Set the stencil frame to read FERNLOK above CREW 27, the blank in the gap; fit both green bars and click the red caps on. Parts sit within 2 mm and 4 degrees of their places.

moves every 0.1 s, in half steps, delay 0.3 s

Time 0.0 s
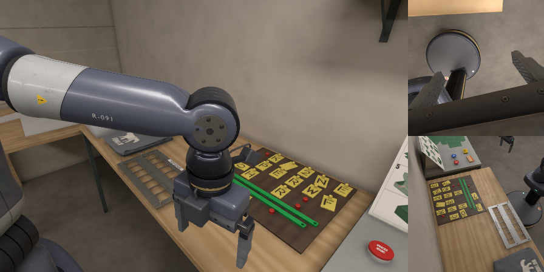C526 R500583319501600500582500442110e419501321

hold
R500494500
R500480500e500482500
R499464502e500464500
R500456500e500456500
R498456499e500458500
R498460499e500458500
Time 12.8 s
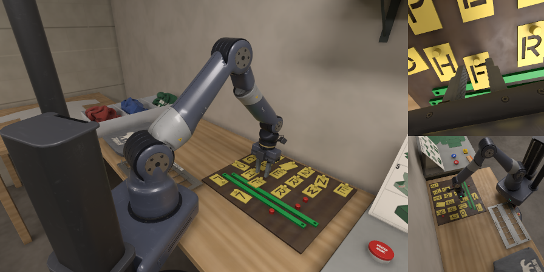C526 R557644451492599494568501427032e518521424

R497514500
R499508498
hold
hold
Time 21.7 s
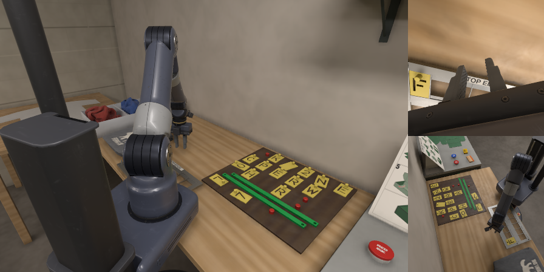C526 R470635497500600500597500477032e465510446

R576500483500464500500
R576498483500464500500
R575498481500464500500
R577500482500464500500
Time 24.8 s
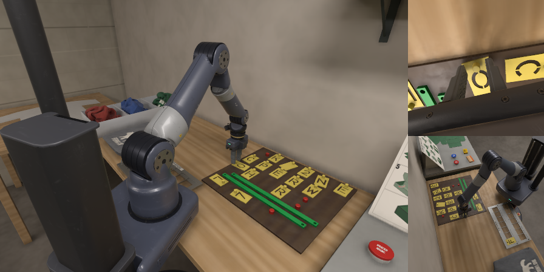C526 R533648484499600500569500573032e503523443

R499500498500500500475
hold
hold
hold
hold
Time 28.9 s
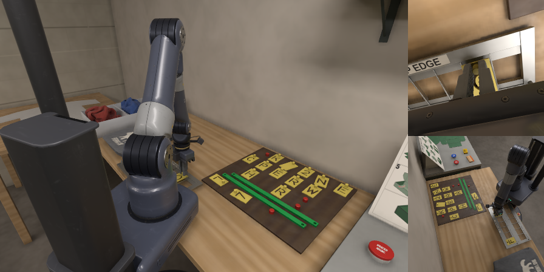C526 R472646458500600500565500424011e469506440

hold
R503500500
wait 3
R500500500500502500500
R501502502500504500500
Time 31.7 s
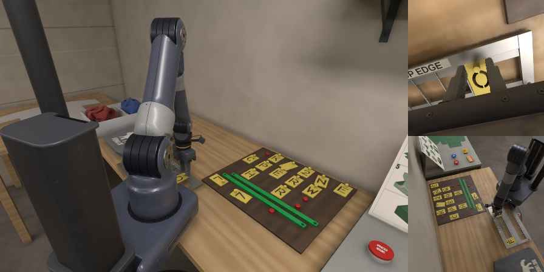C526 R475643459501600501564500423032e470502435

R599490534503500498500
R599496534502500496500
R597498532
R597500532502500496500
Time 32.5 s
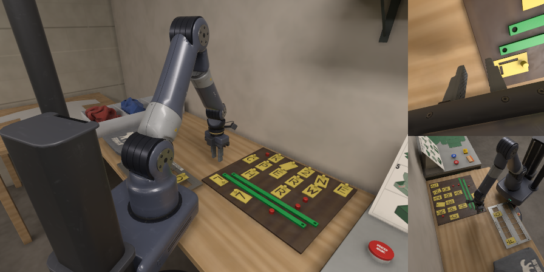C526 R515636473504600504564500423032e490507433

R597500532502500496500
R599498534503500498500
R597498532503500498500
R597500532502500496500
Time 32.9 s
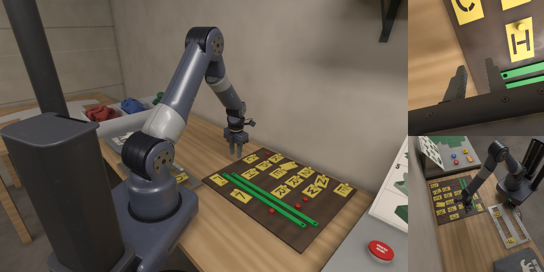C526 R537636481506600505564500423032e501515435

R597500532502500496500
R596500533502500496500
R599504534505500496500
R597508532
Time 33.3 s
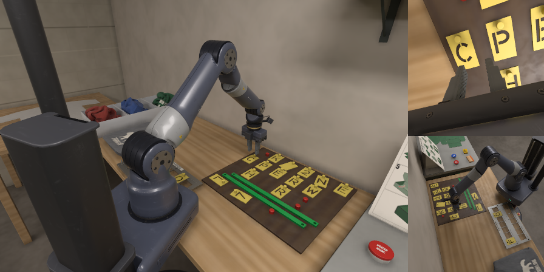C526 R559636489507600506564500424032e511526438

R592516532502500496500
R582524529502500496500
R552530517
R523532507503500498500
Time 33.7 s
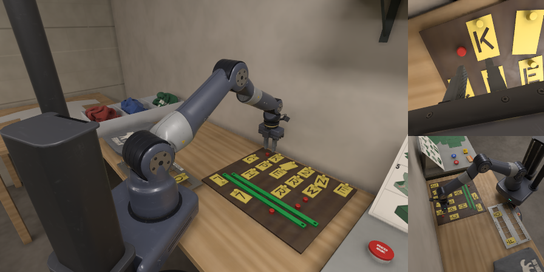C526 R581637496509599508565500424032e522544441

R505518503
hold
hold
hold
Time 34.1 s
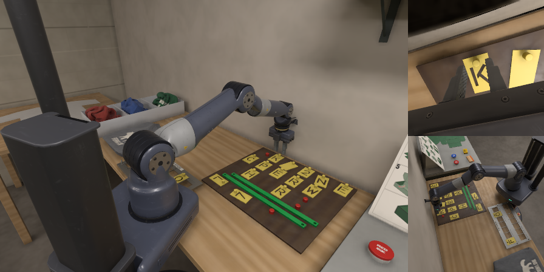C526 R590644500510599509565500424032e526556442

hold
hold
hold
R497498500
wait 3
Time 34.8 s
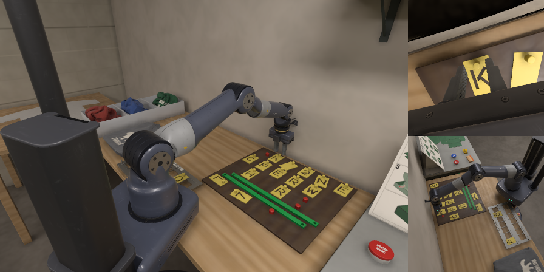C526 R590644500511599509565500424032e525555442

R499504498
R499512498
R499516498
R500516497
hold
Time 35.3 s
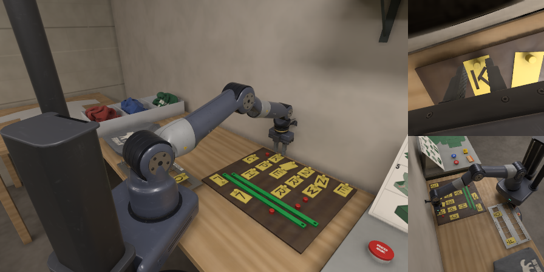C526 R590646500511599509565500424032e525556442

R499502498
R497498500500500500475
hold
R499498498
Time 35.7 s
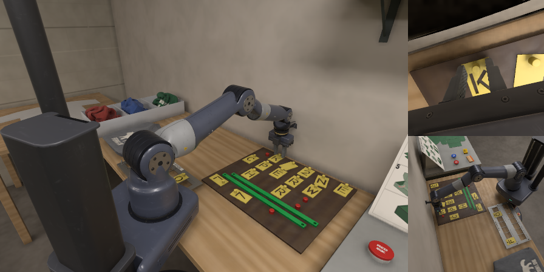C526 R590648500511599509565500424032e526558443

hold
hold
hold
R499494498
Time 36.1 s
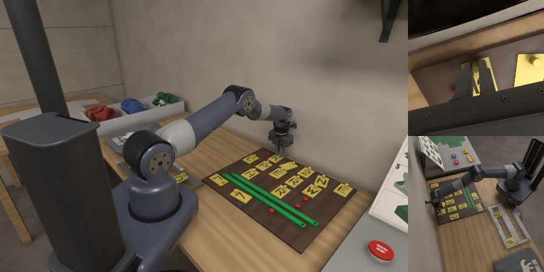C526 R590648500511599509565500424011e526558443

R499478498
R493462495
R468452485
R440448473
R420460464
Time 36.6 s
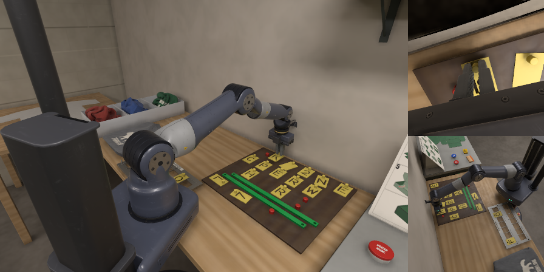C526 R590644500511599509565500424011e525554442

R409476457
R407490454
R405496455
R404498454
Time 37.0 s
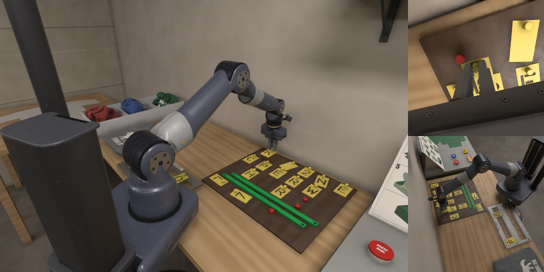C526 R574636492511599510565500424011e516532438

R404498454
R404498454
R405498455
R405498455
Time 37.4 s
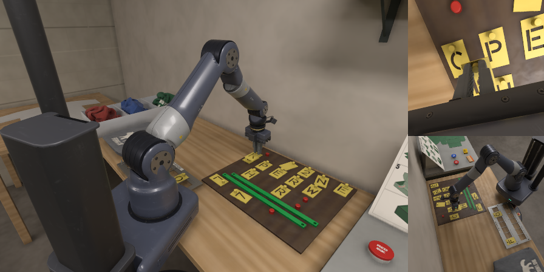C526 R553635483511599510565500424011e506517434

R405498455
R407498454
R407500454
R407500457
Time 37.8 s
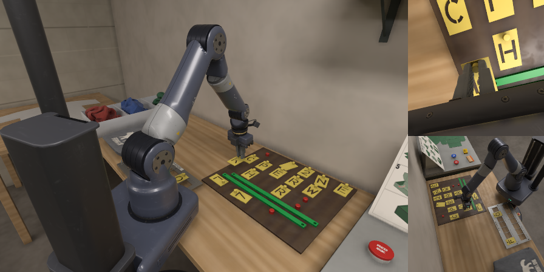C526 R532635473511599510565500424011e496508430

R407498457
R408498456
R405502455
R407506457
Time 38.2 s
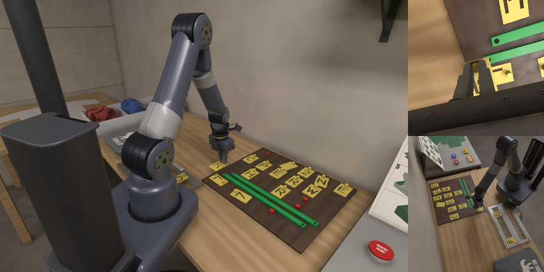C526 R511635463511599509565500424011e486501427

R409510457
R418522461
R428534465
R457540478500500500500
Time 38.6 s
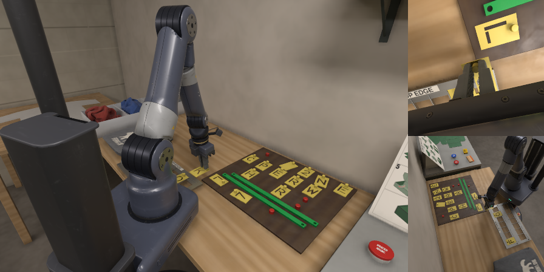C526 R488637452511599510565500424011e476498426

R484538490
R498526497
R500510500
hold
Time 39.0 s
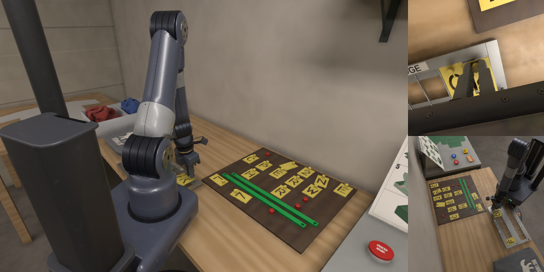C526 R480645448511599509565500424011e472503435

hold
hold
hold
R502500499
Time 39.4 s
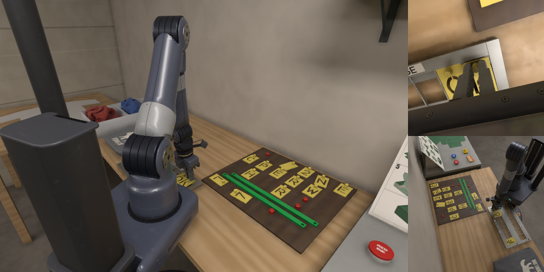C526 R480646448511599509565500424011e473504437

R503500498
hold
hold
hold
R498504497501500507500
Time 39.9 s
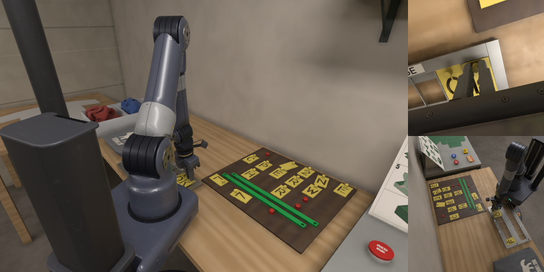C526 R481646448511599509565500424011e473504437

R499506498503502510500
R504504499
R507502499
R506500498499500498500
R503502498496500495500
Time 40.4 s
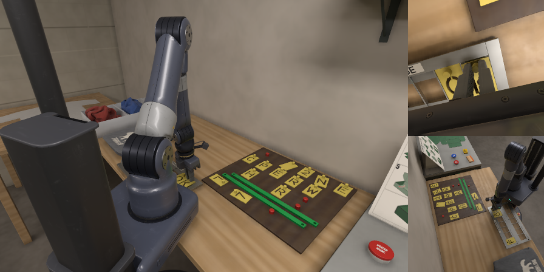C526 R481647448507599511564504423011e476505437

R500502500497500493500
R500502500498500491500
R500504500501500492500
hold
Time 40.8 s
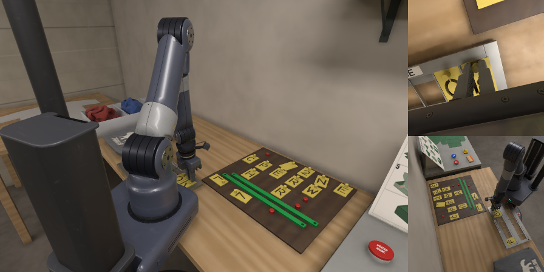C526 R481647448509599509564501423011e475505438

hold
hold
R500496500
R500488500
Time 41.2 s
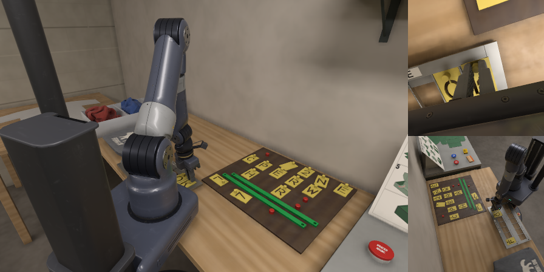C526 R481647448513599509564498423011e473506439

R497490500
R494496499
R496500498499500506500
R499504498502500509500
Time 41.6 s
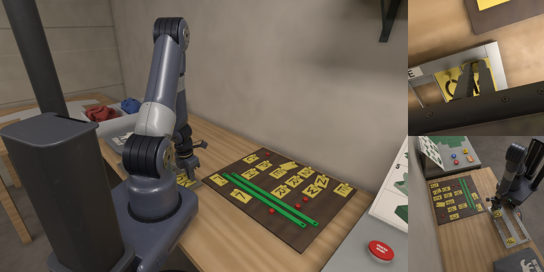C526 R481646448513599509564498423011e472504437

R499506498502500512500
R499504498503500510500
R504502499
R509500498498500501500
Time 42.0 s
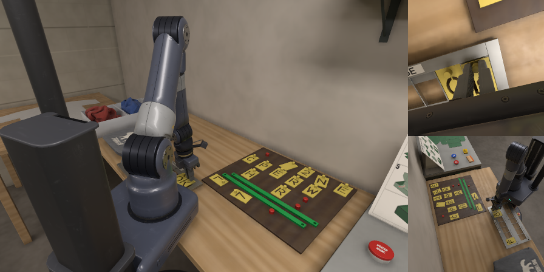C526 R480647448509599510564501423011e474505437

R506500498496500498500
R503500498495500494500
R504502499498500491500
R504502499498500491500
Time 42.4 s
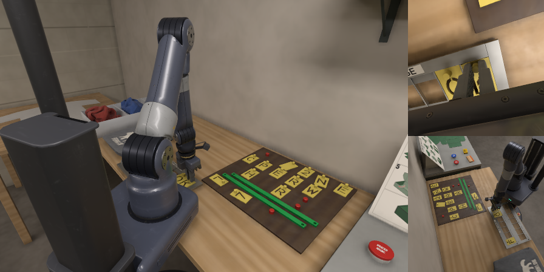C526 R481647448506599511564504423011e476505437

R504502499500500490500
hold
hold
hold
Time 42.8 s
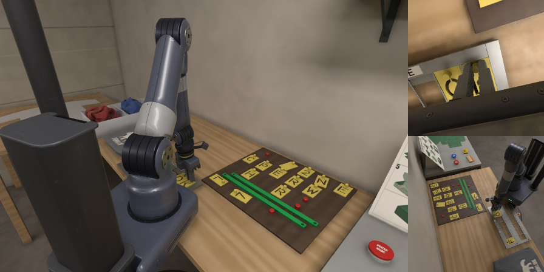C526 R481648448511599508564499423011e473506439

R504500499500502497515
hold
hold
R504500499500500500500
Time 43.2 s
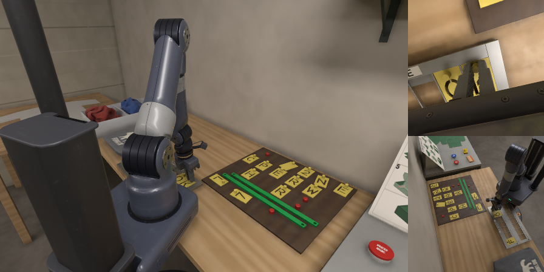C526 R481648448513599509564499423011e473506439

hold
hold
hold
hold
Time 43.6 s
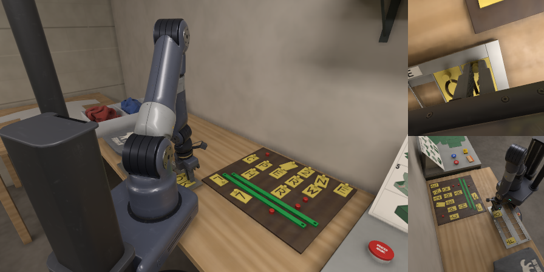C526 R481648448513599509564499423022e473506439

R502496499500500500506
R502488499
R502478499
R502474499498500501500
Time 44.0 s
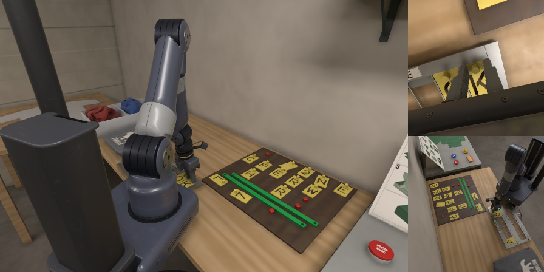C526 R481648448513599509564498423030e473506439

R511470504497500502500
R529468517
R542466527497500502500
R557470536498498504500
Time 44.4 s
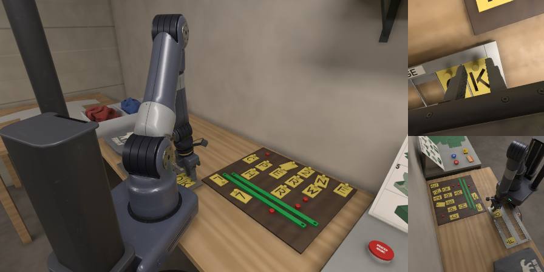C526 R482643448513599508564498423032e472501433

R574478548498498504500
R588488555497500502500
R589494557497500502500
R592498557497498502500
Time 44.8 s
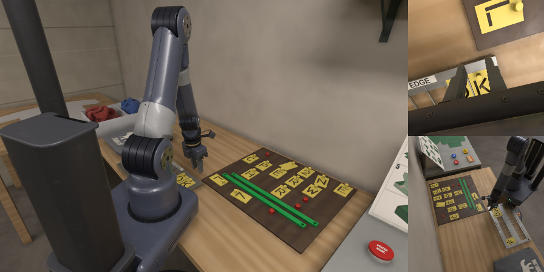C526 R493636456510599507564498423032e478499427

R591500556
R589500557498500501500
R589500557498500504500
R588500555
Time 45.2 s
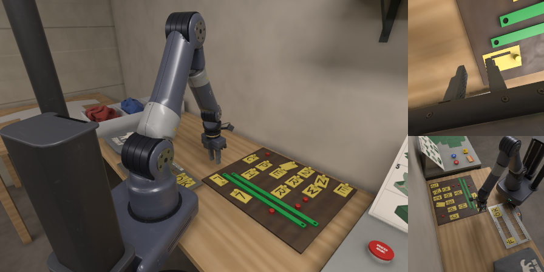C526 R512635469508600504565498424032e488505431

R591500556498500501500
R592502557497500502500
R589504557
R588512555498500501500
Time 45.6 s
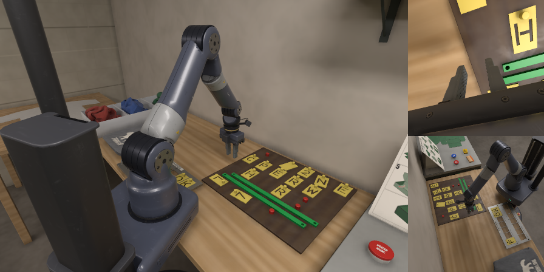C526 R535635483505600502565498424032e498514437

R582522552498500501500
R562530540
R533532522500500500500
R513526507
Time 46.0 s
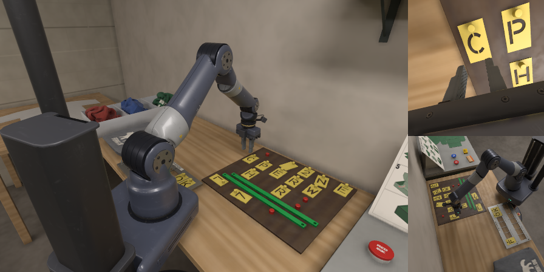C526 R552638494503600500565498424032e509530444

hold
hold
hold
hold
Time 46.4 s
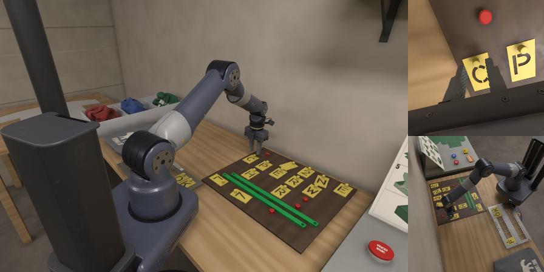C526 R559644499502600499565498424032e512538446

hold
hold
R497498500
hold
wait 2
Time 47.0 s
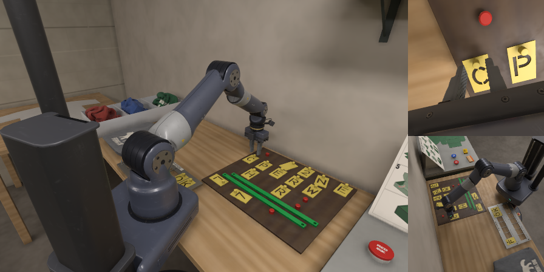C526 R559644499503600499565498424032e512537446

R500508497
R500516497
R500518497
R499516498
hold
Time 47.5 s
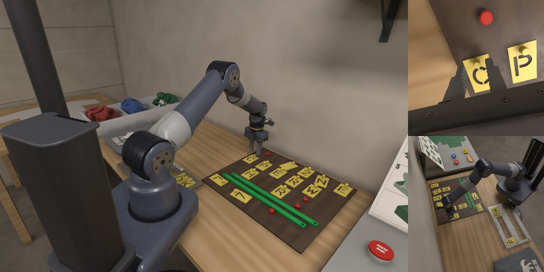C526 R559645499503600499565498424032e513539447

R499502498
R499498498500500500475
hold
hold
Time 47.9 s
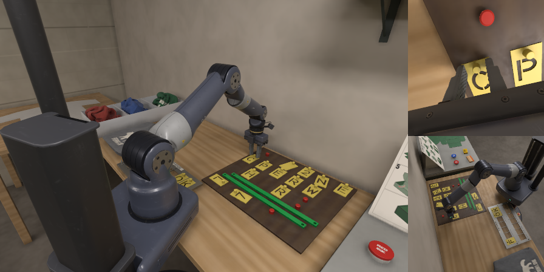C526 R559648499503600499565498424032e513540447

hold
hold
hold
R500496497
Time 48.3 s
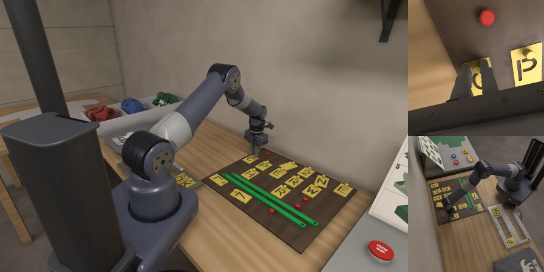C526 R558648499503600499565498424012e513540447

R500480497
R493460498
R465448498
R432448495
R410460493
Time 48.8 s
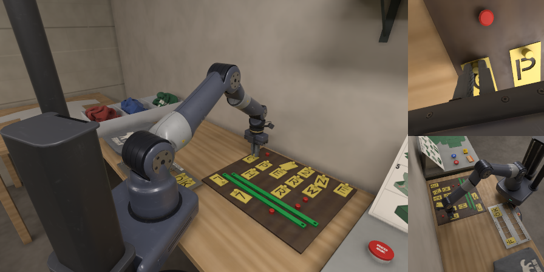C526 R558645499503600499565498424011e512537446

R400476493
R397490493
R396494491
R396496491
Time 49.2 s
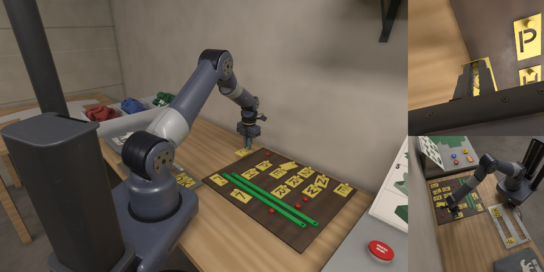C526 R543636498503600499565498424011e501524444

R393498491
R393498491
R396498491
R396498491
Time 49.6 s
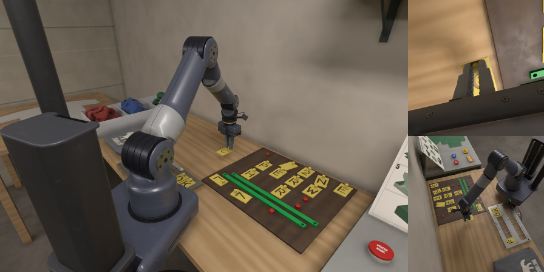C526 R517635496503600499565498424011e489516444

R397498493
R396498491501498502500
R394498493
R394500493
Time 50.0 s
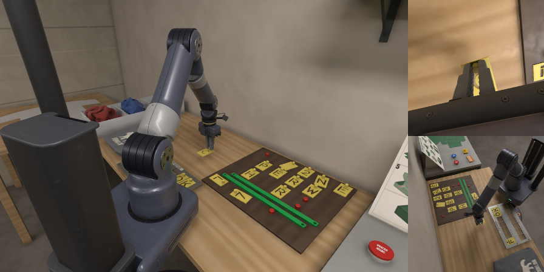C526 R496635494503600499565498424011e477511444

R396500491500500500500
R397498490
R396498491
R396498491
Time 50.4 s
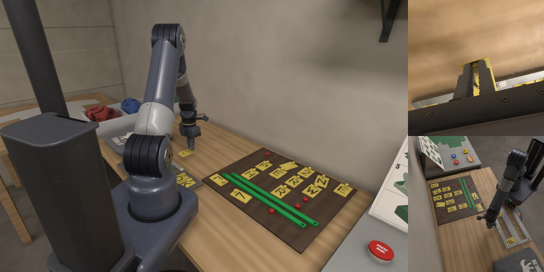C526 R473635493503600500566498424011e464508444

R397498493
R396500491
R396502491
R396504491
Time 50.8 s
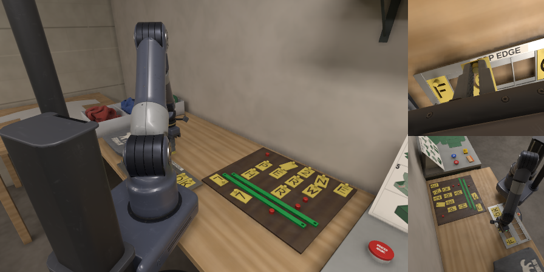C526 R449635491503600500566498425011e451508443

R400510493
R405524494
R420536493
R452540495
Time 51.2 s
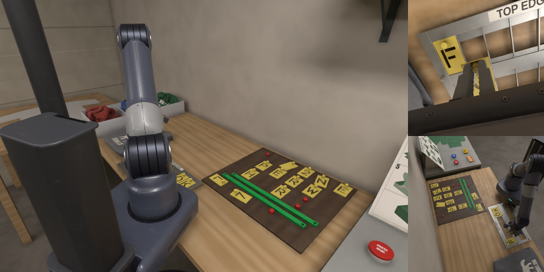C526 R426636489503600500566498425011e438510443

R485536497
R500522497
hold
R502498499
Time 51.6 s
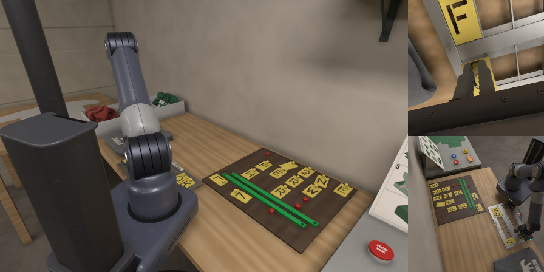C526 R412644488503600500566498425011e430517446

hold
hold
hold
R503498500
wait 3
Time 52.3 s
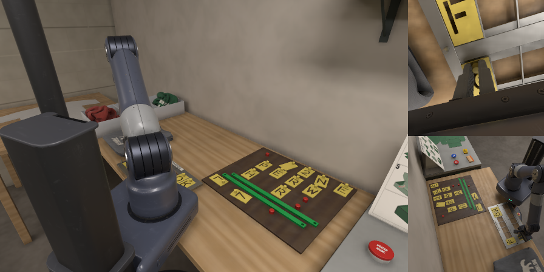C526 R412646488502600500566498425011e430517447

R502504499502502509500
R500510500503502516500
R504508499502502512500
R506504498
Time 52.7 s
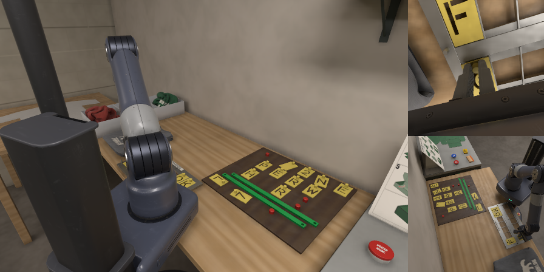C526 R412647489500600500565500424011e431517447

R506504498498500491500
R506504498499500483500
R504504499500500487500
hold
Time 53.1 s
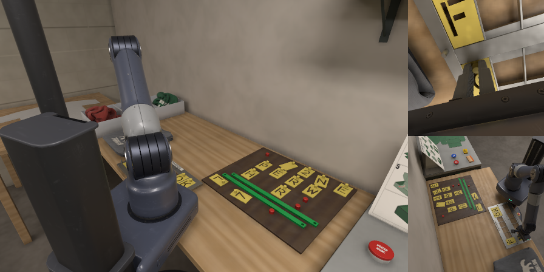C526 R412648489497600500564502424011e432518448

hold
R504496499
R504488499499498498500
R502488499
R499494498500500500500
